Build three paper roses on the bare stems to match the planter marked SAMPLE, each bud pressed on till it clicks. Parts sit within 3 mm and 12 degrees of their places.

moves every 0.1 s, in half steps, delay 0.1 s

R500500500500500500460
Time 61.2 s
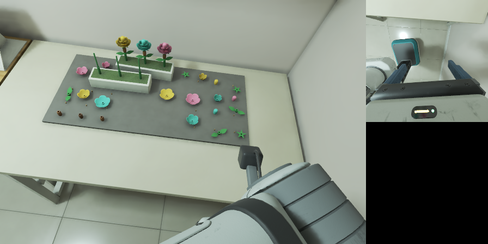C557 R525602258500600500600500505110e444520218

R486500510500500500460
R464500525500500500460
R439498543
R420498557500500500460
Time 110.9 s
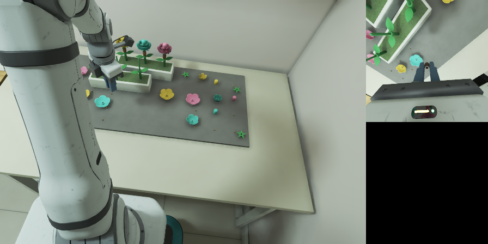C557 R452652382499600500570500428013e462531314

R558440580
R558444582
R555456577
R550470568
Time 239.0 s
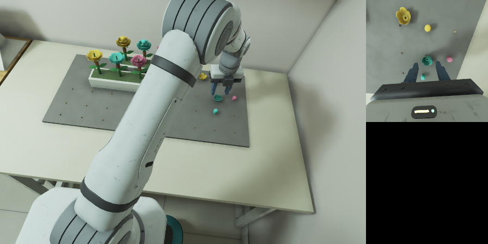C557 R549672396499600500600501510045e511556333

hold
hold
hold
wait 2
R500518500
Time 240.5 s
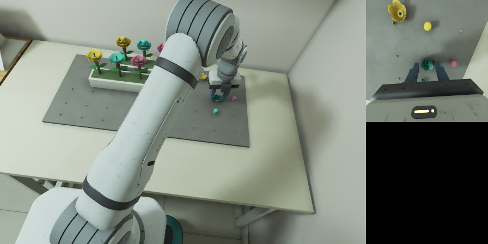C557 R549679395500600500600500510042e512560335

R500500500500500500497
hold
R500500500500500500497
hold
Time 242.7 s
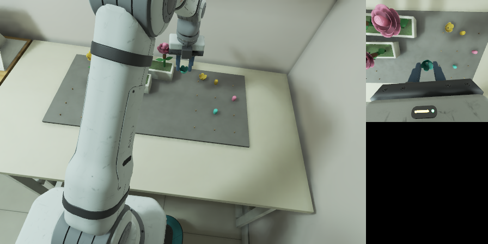C557 R510647401500600500600500501031e487539325

R395452514500506500500
R395456514500506502500
R394460516500506502500
R392464516500506502500
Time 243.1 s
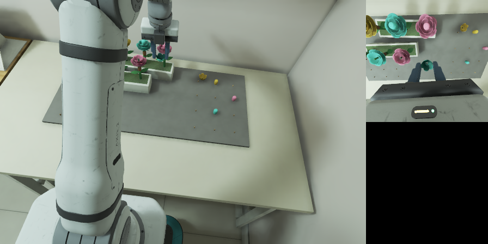C557 R489637404500600500600500497031e477536322

R390468515500506500500
R388478515500506500500
R390492515500506502500
R407516512500504502500
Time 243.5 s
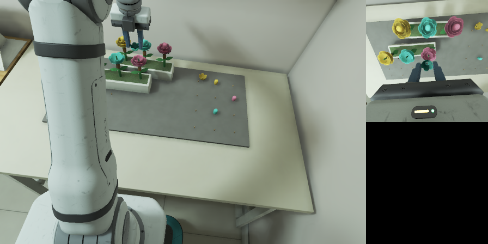C557 R467631407501600500600499492031e468535322

R428538509
R459546506500502500500
R484538502
R498522500
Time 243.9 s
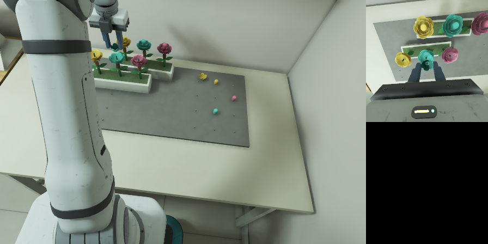C557 R451636409500600499600500490031e462538326

hold
hold
hold
hold
hold
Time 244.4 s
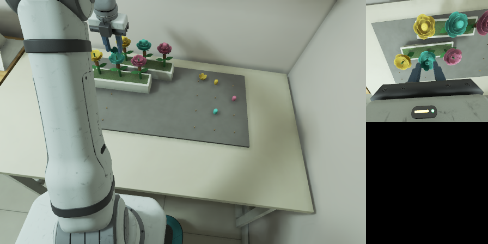C557 R451639409500600500599500490031e461539327

hold
R500500500
R502504500
R502510500500502500500
R500512500
R500512500
R500512500
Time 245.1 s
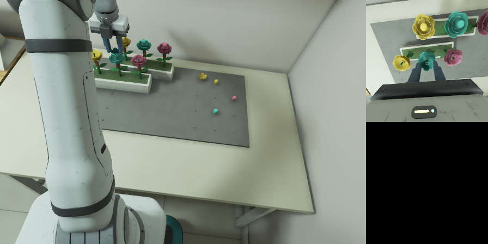C557 R451641409500600500599500489031e461540327

R500512498
R500512498
R500512500
R500512500
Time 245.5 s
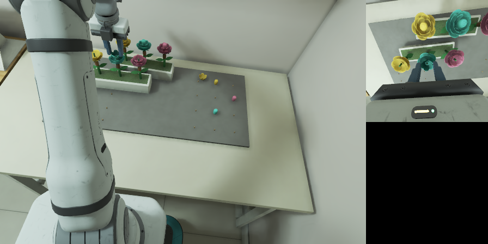C557 R451643409500600500599500489031e461540328

R500508500
R500502498500500500510
R500500500
hold
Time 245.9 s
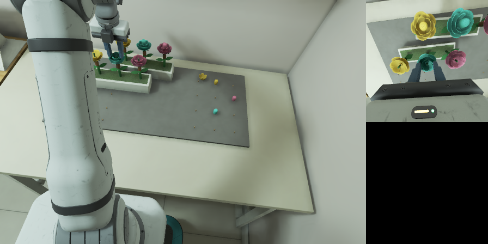C557 R451645409500600500599500489033e461541329

hold
hold
hold
R504472501500500500504
R514448502
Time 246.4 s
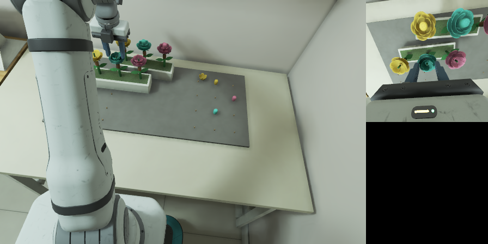C557 R451645409500600500599500489041e461541329

R545434507502504500500
R577442512
R602458518500506500500
R610476519498506500500
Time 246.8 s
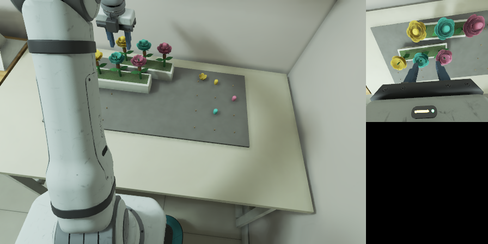C557 R459634411500600500599500487045e465538325

R614494520498506500500
R614504522500506500500
R614512520500508500500
R612520519500508500500
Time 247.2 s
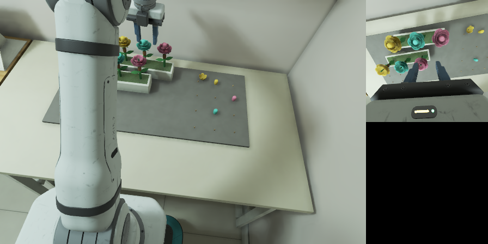C557 R482631415499600500599500483045e474540328

R610528519500508498500
R608536519500506498500
R606542518500506498500
R604550518502506500500
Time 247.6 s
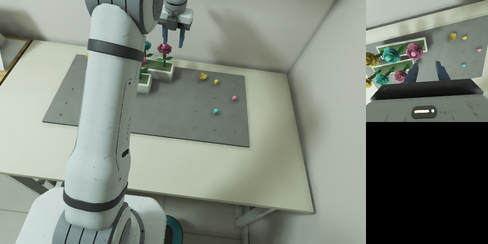C557 R504637419500600499598500478045e485546334

R598560519502508500500
R591568516500508498500
R579580514500506498500
R567590512500506498500
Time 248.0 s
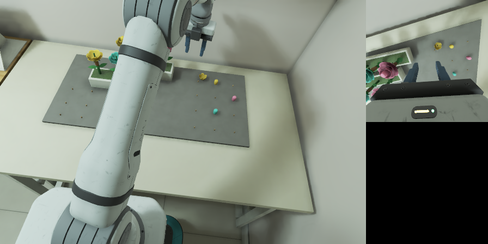C557 R524648422499600499596501473045e495557340

R547592507
R530586505500504500500
R514568502
R506546501
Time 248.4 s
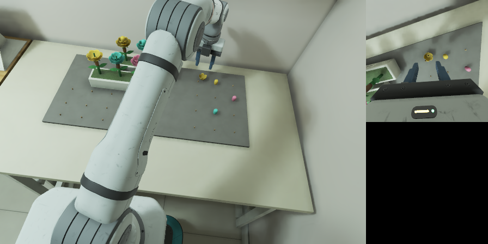C557 R535666424500600499596500470045e502569346

R500522500
hold
hold
hold
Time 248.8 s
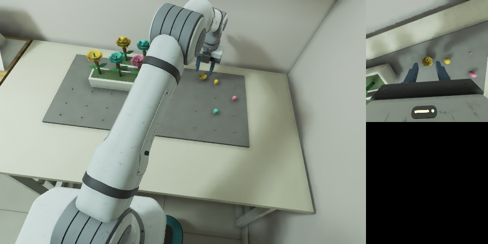C557 R535673424500600499595500470045e503572348

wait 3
R500518498500502500500
R500534498500502500497
R500538498
R500526500
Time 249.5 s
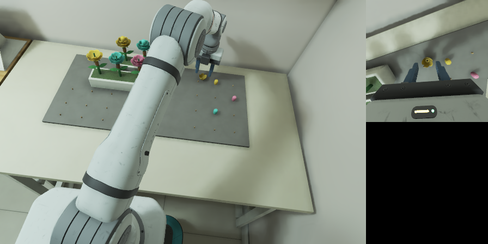C557 R535676424500600499595500469045e504574348

hold
R500504500
hold
R500500498502500500497
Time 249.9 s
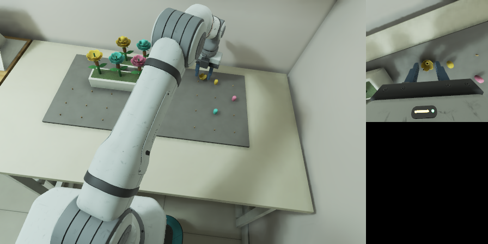C557 R535679424500600499595500469042e504575349

hold
R500498500500500500497
hold
R500500500500500500497
